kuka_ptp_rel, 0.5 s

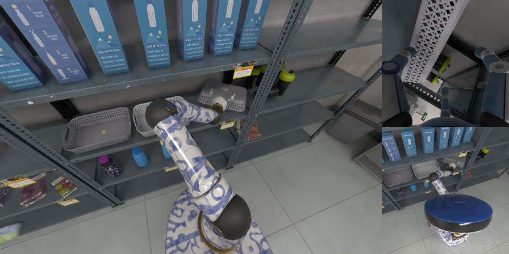R joints -27 60 -59 116 8 -40 48, 644 -281 502, 77 -59 -24, 18 -16 97, 126, tips 0 -71 147, 61 35 147, -62 36 146. Torso joints 496. Base. Camera 14 127 1062, 62 -21 -75, -32 -95 0

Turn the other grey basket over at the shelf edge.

PTP_REL {A1 0.74, A2 4.49, A3 2.04, A4 -0.82, A5 3.01, A6 -1.61, A7 0.36}
GRIP(126.5)
